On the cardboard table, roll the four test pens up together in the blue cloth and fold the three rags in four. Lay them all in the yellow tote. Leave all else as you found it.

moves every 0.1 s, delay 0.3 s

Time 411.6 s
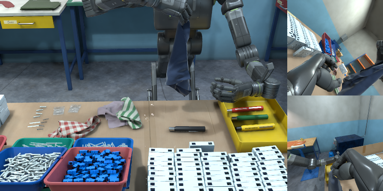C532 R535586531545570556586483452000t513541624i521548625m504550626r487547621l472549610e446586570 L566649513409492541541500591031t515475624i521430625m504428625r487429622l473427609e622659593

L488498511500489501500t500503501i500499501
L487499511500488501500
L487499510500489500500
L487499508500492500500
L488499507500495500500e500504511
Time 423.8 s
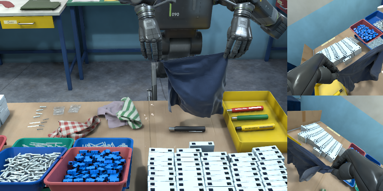C532 R509616504514599501511500401000t513540625i521548625m504549626r487547621l472549610e439571579 L572615504479598502509500600000t514459625i521450626m505450625r487453621l472451610e638610568

hold
hold
hold
hold
hold
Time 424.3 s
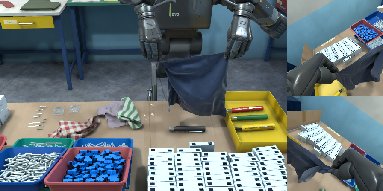C532 R509616503514599501511500401000t513540625i521548625m504549626r487547621l472549610e439571579 L572615504478598502509500600000t514459625i521450626m505450625r487453621l472451610e638610568

hold
hold
hold
hold
R502505502501500494500 L499493503499500500500
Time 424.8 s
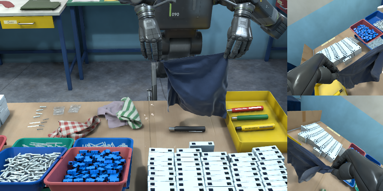C532 R509616503514599501511500401000t513540625i521548625m504549626r487547621l472549610e439571579 L572615504478598502509500600000t514459625i521450626m505450625r487453621l472451610e638610568

R503511504501501487500 L497487504
R503515505502502483500 L496484505498500501500
R502514504502502483500 L495484505498501502500
R503515504502501483500 L496484505498501502500
R504515504501501483500e488517508 L497484505498500501500
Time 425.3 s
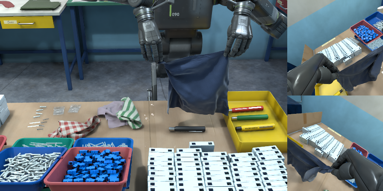C532 R511619504529596503510500400000t514540625i521548625m504549626r487547621l472549610e435576581 L571612505478598500509501600000t514459625i521450626m505450625r487453621l472451610e637608568

R504515504501501483500 L498484505498500501500
R504516505502501483500 L497484505
R504515505502501483500 L497484504498500502500
R504515505502501483500 L497485504
R505514505501501483500 L496486505498500501500
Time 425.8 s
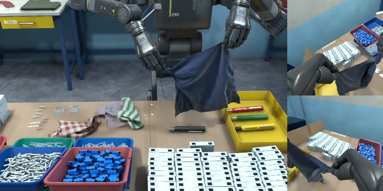C532 R514627506556583504508500400000t513540625i521548625m504549626r487547621l472549610e429586585 L569604507476597498509505599000t514459625i521450626m505450625r487453621l472451610e637606567

R507513505501501483500 L493488506498500501500
R508511505501501483500 L492490506
R509511506501501483500 L491491505499501502500
R509511506501501482500 L491491505499501502500
R509511506501501483500 L491492506
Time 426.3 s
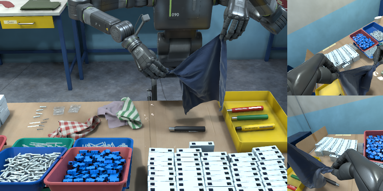C532 R517633508576565505507500400000t513540625i521548625m504549626r487547621l472549610e426597589 L566598509473596495509508599000t514459625i521450626m505450625r487453621l472451610e635603566

R509512506501502483500 L491491506498500501500
R510511506501501483500 L490491506498500501500
R511511506501501483500 L490491506498500501500
R511511506501501483500 L491491506499500501500
R511512507501501483500 L491492506499500502500
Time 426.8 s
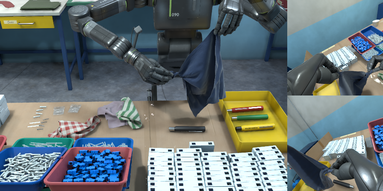C532 R522639510592539504504499400000t513540625i521548625m504549626r487547621l472549610e426614592 L561594511471595493510510599000t514459625i521450626m505450625r487453621l472451610e632601564

R510512507501501483500 L491492505499500502500
R510512507501501483500 L491491505498500501500
R510511506501501483500 L492491505498500501500
R507507504501501489500 L495494504
R503502502500501496500
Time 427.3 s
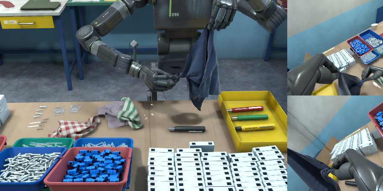C532 R527644513599510503503500400000t513540625i521548625m504549626r487547621l472549610e435642601 L556590513469595491509513599000t514459625i521450626m505450625r487453621l472451610e628599563

hold
hold
hold
hold
hold
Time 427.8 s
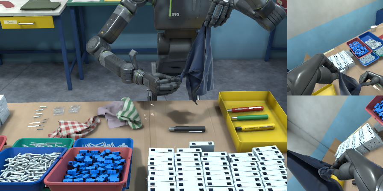C532 R529646514600497501501500400000t513540625i521548625m504549626r487547621l472549610e441650604 L554589514468594490509514599000t514459625i521450626m505450625r487453621l472451610e627599562

R501498501
hold
hold
R501499501 L501499502
hold
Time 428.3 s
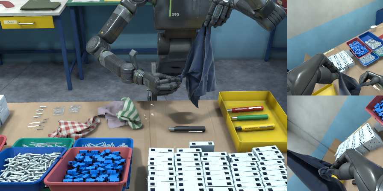C532 R529646514600497501501500400000t513540625i521548625m504549626r487547621l472549610e441650604 L554589514468594490509514599000t514459625i521450626m505450625r487453621l472451610e628599563

hold
Rt504517493i499491496m500495497r500501500l500501500 L501498501
Rt503505497i500502500m500505499r499510502l500507501
Rt502487500i501519502m500519500r498523501l498522501
Rt502478500i501527502m500523501r499527501l500528500
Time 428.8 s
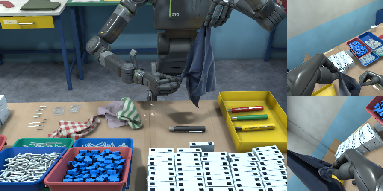C532 R529646514600497501501500400000t513540625i521548625m504549626r487547621l472549610e441650604 L554589514468594490509514599000t514459625i521450626m505450625r487453621l472451610e628599563

Rt502477500i500525500m500516499r501516499
Rt500486500i500516498m500512499r502510499
Rt500495500i500506499l501504499
hold
hold
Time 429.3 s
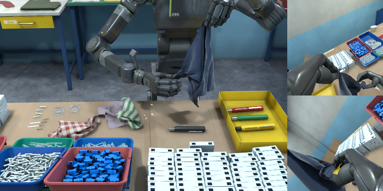C532 R529646514600497501501500400039t515519624i521573626m504571625r487574622l472577610e441650604 L554588514468594490509514599000t514459625i521450626m505450625r487453621l472451610e628599563

Rt500501500
hold
hold
hold
R493499501500500499500
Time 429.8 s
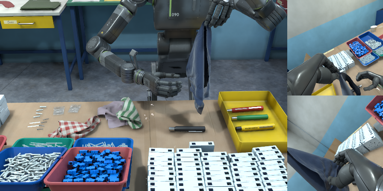C532 R529646514600497501501500400045t515517624i521577625m504577625r488577622l472580609e441650604 L554588514468594490509514599000t514459625i521450626m505450625r487453621l472451610e628599563

R484500501500500498500
R479500500500500498500
R480499500500500498500
R480499500500500498500
R480500501500500498500
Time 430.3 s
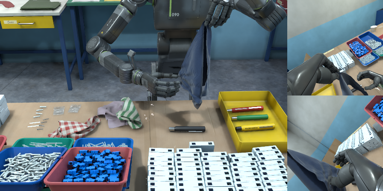C532 R525646514600495501501500400045t515517624i521577625m504577625r488577622l472580609e440651607 L554588514468594490509514599000t514459625i521450626m505450625r487453621l472451610e628599563

R481500501500500498500
R482500500500500498500
R489500500
hold
R500498501
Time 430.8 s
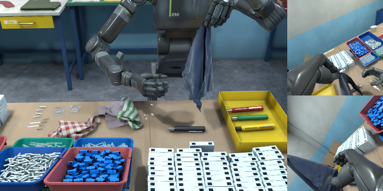C532 R514646514600492501501500400045t515517624i521577625m504577625r488577622l472580609e439651610 L554588514468594490509514599000t514459625i521450626m505450625r487453621l472451610e628599563

hold
hold
hold
hold
hold
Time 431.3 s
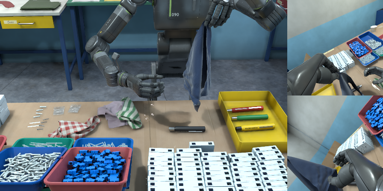C532 R512646513600491501501500400045t515517624i521577625m504577625r488577622l472580609e439651611 L554588514468594490509514599000t514459625i521450626m505450625r487453621l472451610e628599563

hold
hold
R501499501
hold
hold
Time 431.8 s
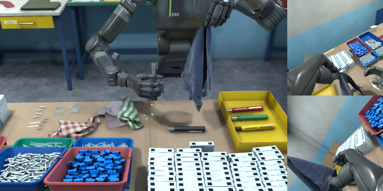C532 R512646513600491501501500400045t515517624i521577625m504577625r488577622l472580609e439651611 L554588514468594490509514599000t514459625i521450626m505450625r487453621l472451610e628599563

hold
hold
hold
hold
hold
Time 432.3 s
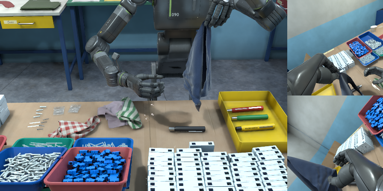C532 R512646513600491501501500400045t515517624i521577625m504577625r488577622l472580609e439651611 L554588514468594490509514599000t514459625i521450626m505450625r487453621l472451610e628599563

hold
hold
hold
hold
hold
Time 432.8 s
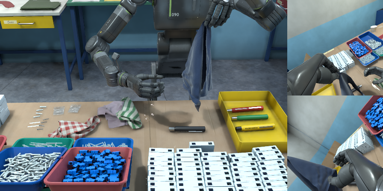C532 R512646513600491501501500400045t515517624i521577625m504577625r488577622l472580609e439651611 L554588514468594490509514599000t514459625i521450626m505450625r487453621l472451610e628599563

hold
hold
R495499506500506500500t500501500r500498500l500498500e500506514 L499499500500498500500
R489500510500511500500t500506500i500497500m500499500e499510526 L497499498499496500500
R486500514500513500500t500501500i500499500m500498500 L495498497499495501500
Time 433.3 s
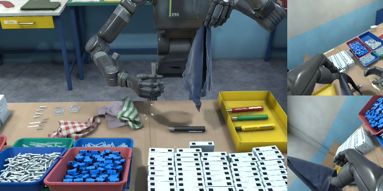C532 R512646513600491501501500400045t515517624i521577625m504577625r488577622l472580609e439651611 L554588514468594490509514599000t514459625i521450626m505450625r487453621l472451610e628599563

R486499513499514500500 L495498497499495501500
R487500512499514500500 L496498496500495501500
R487500512500514500500 L496499496500494500500
R487500512500513500500 L496499496499494500500
R487500512500513500500 L495498497499494501500
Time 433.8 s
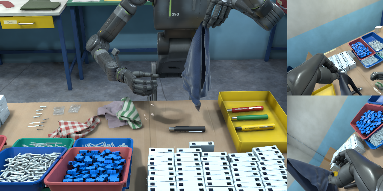C532 R506647518597491479479500402042t515519624i521575625m504575625r488576622l472578609e437655625 L551588512468594486501515599000t514459625i521450626m505450625r487453621l472451610e625598562

R489501511500514499500 L495498497499495501500
R492500510500514499500 L494498497499495501500
R498501506500514500500 L493499496499493500500
R504501502499513500500 L491499495499492500500e488491497
R508502498499513500500 L490499494499491500500e490489498
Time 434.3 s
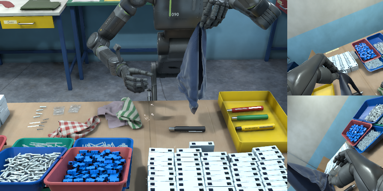C532 R499648523589491456456500410042t515518624i521576625m504575625r488576622l472578609e437657637 L548588509469593482491516598000t514459625i521450626m505451625r487453621l472451610e620596560

R510503497500514500500 L490499494499491501500e488487498
R512502496500514500500 L489499494499491501500e486487498
R512502497500513500500 L489499494500490501500e484487498
R511502496500513500500 L489499494500490500500e485487499
R511503496500514500500 L489498493499491500500e483486499
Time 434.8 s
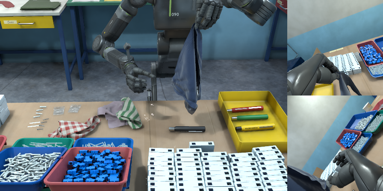C532 R501649521576491436435500424042t515518624i521576625m504575625r488576622l472578609e445662638 L543588506472593477476517596000t514459625i521450626m505451624r487453621l472451610e614591559

R512503496500514500500 L489499493499491500500e485488500
R511503497500513500500e538517500 L490500494499491501500e484488500
R507500498500508500500e525510501 L494499497
R504499500 L498498500
hold
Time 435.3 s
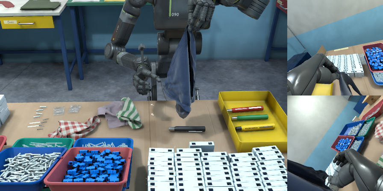C532 R506651518559491419419500441042t515518624i521576625m504575625r488576622l472578609e461671637 L537588502475593472460517590000t514459625i521450626m505451624r487453621l472451610e606584559

hold
hold
hold
hold
R500500500
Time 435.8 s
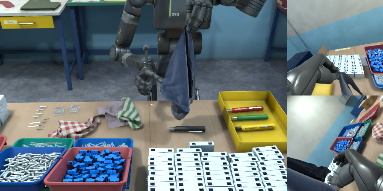C532 R506651518557491418418500443042t515518624i521576625m504575625r488576622l472578609e464672637 L536588502476593471459517590000t514459625i521450626m505451625r487453621l472451610e605583559

hold
hold
hold
hold
hold
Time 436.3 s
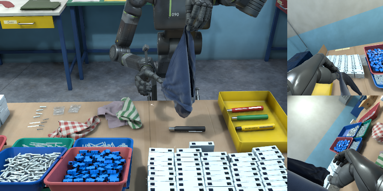C532 R506651518557491418418500443042t515518624i521576625m504575625r488576622l472578609e464672637 L536588502476593471459517590000t514459625i521450626m505451625r487453621l472451610e605583559

hold
hold
hold
hold
hold
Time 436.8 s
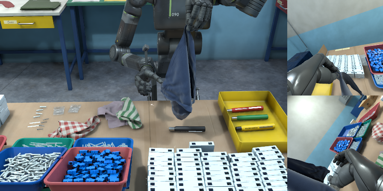C532 R506651517557491418418500443042t515518624i521576625m504575625r488576622l472578609e464672637 L536588502476593471459517590000t514458625i521449626m505450625r487453621l472451610e605583559

hold
hold
hold
hold
hold
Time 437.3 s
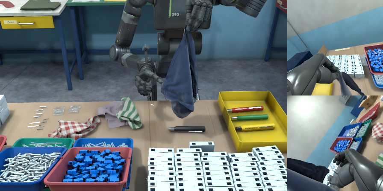C532 R506651518557491418418500443042t515518624i521576625m504575625r488576622l472578609e464672637 L536588502476593471459517590000t515458625i521449626m505450625r487453621l472451610e605583559

hold
hold
hold
hold
hold
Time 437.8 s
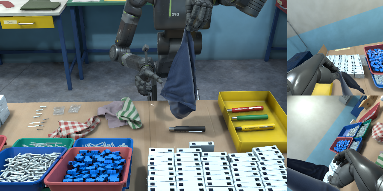C532 R506651518557491418418500443042t515518624i521576625m504575625r488576622l472578609e464672637 L536588502476593471459517590000t515458625i521449626m505450625r487453621l472451610e605583559

hold
hold
hold
hold
hold
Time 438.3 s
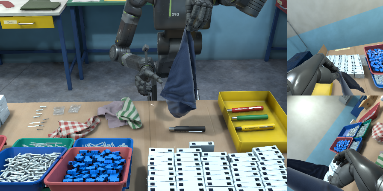C532 R506651518557491418418500443042t515518624i521576625m504575625r488576622l472578609e464672637 L536588502476592471459517590000t515458625i521449626m505450625r487453621l472451610e605583559

hold
hold
hold
hold
hold
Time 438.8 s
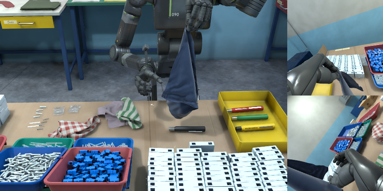C532 R506651518557491418418500443042t515518624i521576625m504575625r488576622l472578609e464672637 L536588502476593471459517590000t515458625i521449626m505450625r487453621l472451610e605583559

hold
hold
hold
hold
hold
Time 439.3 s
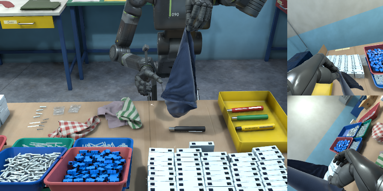C532 R506651518557491418418500443042t515518624i521576625m504575625r488576622l472578609e464672637 L536588502476593471459517590000t515458625i521449626m505450625r487453621l472451610e605583559

hold
hold
hold
hold
hold
hold
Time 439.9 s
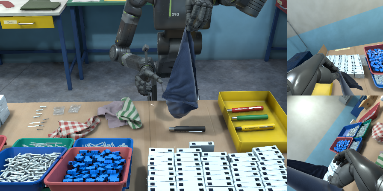C532 R506651518557491418418500443042t515518624i521576625m504575625r488576622l472578609e464672637 L536588502476593471459517590000t515458625i521449626m504450625r487453621l472451610e605583559

hold
hold
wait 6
R499497494501496501500
R498495487502491502500
R497493483502489503500
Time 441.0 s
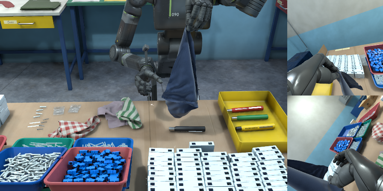C532 R506651518557491418418500443042t515518624i521576625m504575625r488576622l472578609e464672637 L536588502476593471459517590000t515458625i521449626m504450625r487453621l472451610e605583559

R497494483502489503500
R497493483502489503500
R497493483502489503500
R498493484502489502500
R500494484502489502500
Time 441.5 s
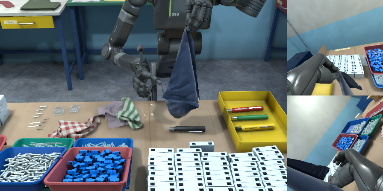C532 R505649510570496429429499430042t515518624i521576625m504575625r488576622l472578609e450665626 L536588501476593471459517590000t515458625i521449626m504450625r487453621l472451610e605583559

R504495486502490503500
R508496487502490503500t500503500i500497500m500497500r500497500l500497500e483475475
R510497489502491502500i500498500m500499500e486476476
R510498489501493502500t501509498i500495499m500498499e490479477
R511499492501496502500t500502500i500499500m500499500
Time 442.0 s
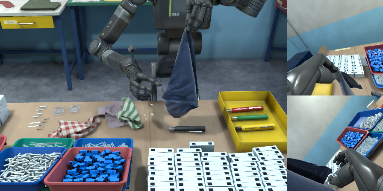C532 R506647503581501442442499419042t515518624i521575625m504575625r488575622l472578609e439653614 L536588501476593471459517590000t515458625i521449626m504450625r487453621l472451610e605583559

R511499494t500506499i500496500m500498500
R511499496t499497501i500501501m500500501
R512499496i500501500e505499491
R511498495e505499490
R510499496t500498500e506500492
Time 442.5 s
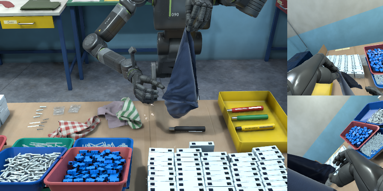C532 R511648498586504449449500414031t515525624i521571625m504572625r488573622l472575609e437648606 L536588501476593471459517590000t515458625i521449626m504450625r487453621l472451610e605583559

R507499498e504501496
Re502500498
hold
hold
hold
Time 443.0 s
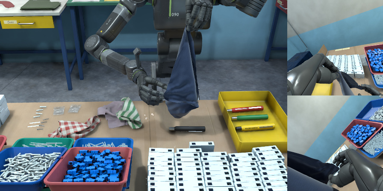C532 R515647495586504449449500414037t515521624i521572625m504573626r488573622l472575609e440647603 L536588501476593471459517590000t515458625i521449626m504450625r487453621l472451610e605583559

R501499501
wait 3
Rt500505500i500496500m500495500r500495500l500496500
Rm500494500r500494500l500495500
Rt500505500i500496500m500494500r500494500l500495500
Rt500504500i500496500m500494500r500494500l500495500
Rt500504500i500496500m500494500r500494500l500495500
Rt500504500i500496500m500494499r500494500l500495500
Rt500504500i500495500m500494499r500494500l500494500
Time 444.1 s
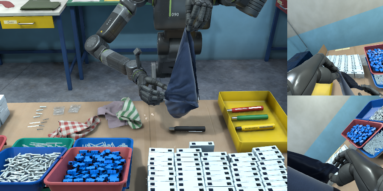C532 R515648495586504449449500414025t515527624i521568625m504565626r488565622l472569609e440647603 L536588501476593471459517590000t515458625i521449626m504450625r487453621l472451610e605583559

Rt500504500i500495500m500495500r500494500l500494500
Rt500504500i500495500m500496500r500494499l501494500
Rt500504500i500495500m500495500r500494499l501494500
Rt500505500i500495500m500495500r500494500l500494500
Rt500505500i500495500m500495500l500495500
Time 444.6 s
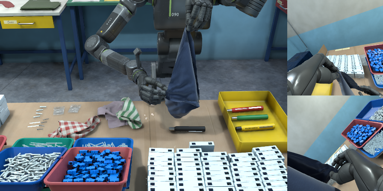C532 R515648495586504449449500414012t515532624i521561625m504557625r488557622l472561609e440647603 L536588501476593471459517590000t515458625i521449626m504450625r487453621l472451610e605583559

Rt500505500i500495500m500495500r500495500l500494500
Rt500505500i500495500m500495500l500495500
Rt500505500i500494500m500496500
Rt500506500i500494499
Rt500507499
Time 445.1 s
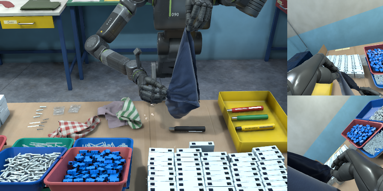C532 R515648495586504449449500414000t515539624i521554626m504550625r488549622l472552610e440647603 L536588501476593471459517590000t515458625i521449626m504450625r487453621l472451610e605583559

Ri500497499
Rt501510496i499495498m500495498
Rt502517494i499491497m501494497
Rt502520491i498489495m501493496
hold
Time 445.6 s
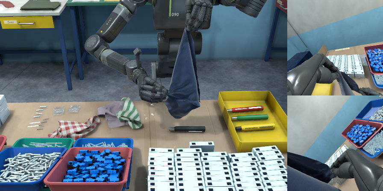C532 R515648495586504449449500414000t515541625i521550625m504549626r488547622l472549609e440647603 L536588501476593471459517590000t515458625i521449626m504450625r487453621l472451610e605583559

hold
hold
Rt503519493
hold
hold
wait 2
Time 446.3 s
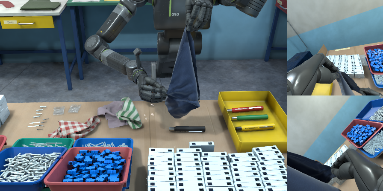C532 R515648495586504449449500414000t514542625i519550625m504548626r488547622l472549609e440647603 L536588501476593471459517590000t515458625i521449626m504450625r487453621l472451610e605583559

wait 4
R499496501501495503500e489483493 L506500501500501500500
R497493501501491506500e479467487 L510501500501502500500e511497501
R494490500502489508500 L513502498502503500500e516496502
R495492501502488509500 L513501498502504500500e515496502
R495491501502488509500 L513501499501504500500e512499501
R496491502502488509500 L512501499501503500500
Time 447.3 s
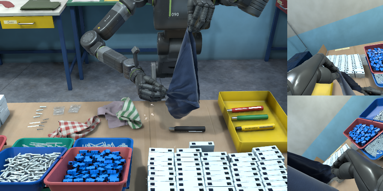C532 R514646496590511458458498409000t514542625i519550625m504548626r488547622l472549609e433637599 L539589501475593473461516591000t515458625i521449626m504450625r487453621l472451610e609583560

R496491502502489509500 L512502499501503500500
R495491501502489509500 L512502499501503499500
R496491501503489508500 L512502499501503499500
R496491501503489508500e498473491 L512502499502504500500
R497491501502488509500e500482493 L513502498502504500500
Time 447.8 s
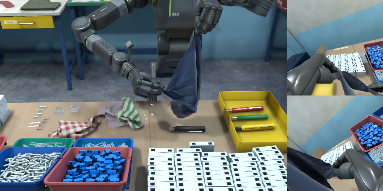C532 R512643497594526478478497403000t514542625i519550625m504548626r488547622l472549609e427618593 L544590500474594476467515593000t514458625i521449626m504450625r487453621l472451610e615584560

R496492501502489510500e502486493 L513502499501503500500
R498490501501491510500e502480492 L513503500501503500500
R499488501500493512500e502474492 L513505500502504500500
R500488500500495513500 L514508500502505499500
R501486500499496514500 L514508500502505499500
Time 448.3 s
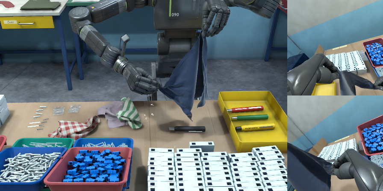C532 R509639498590543498498499400000t514542625i519550625m504548626r488547622l472549609e426607590 L551592499473594481474512596000t514458625i521449626m504450625r487453621l472451610e621586561

R501487501499496514500 L514508501502505499500
R501487501499496514500 L514508501502505499500
R500487500499497514500 L514508501502505499500
R501487500499497514500 L514509501502505499500
R501487500499496514500 L514509500502505499500
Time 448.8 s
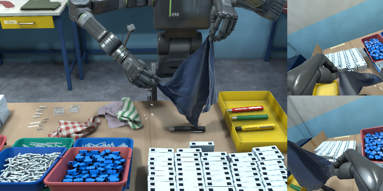C532 R508635498579561503505499400000t514542625i519550625m504548626r488547622l472549609e428592586 L557597498474596486482509598000t514458625i521449626m504450625r487453621l472451610e627589562

R501487500499496514500 L514508500502505499500
R502486500499497514500e512474494 L514509500502505499500
R503485501498498514500e513471495 L512511501502505499500
R504484501498499514500 L511512500501505499500
R505484501498500514500 L510511500501505499500
